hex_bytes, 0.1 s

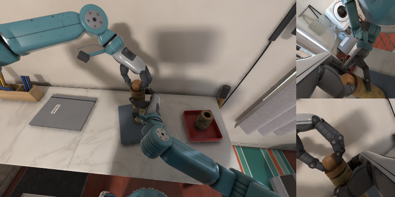R -41 378 335, -68 29 67, 70 1 71, 46, tips 15 15 124, 21 76 125, 4 77 125. L -42 314 327, 3 100 3, -95 2 30, 27, tips 16 -26 123, 21 -66 125, 5 -69 125. Base. Head 5 50. Camera 582, 0 77 64, 100 0 0

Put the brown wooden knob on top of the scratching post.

800800800800800800AD18008008008008008008008008007FE80D80281980FAC0E208067E57F38008137F4800800800800800800800800
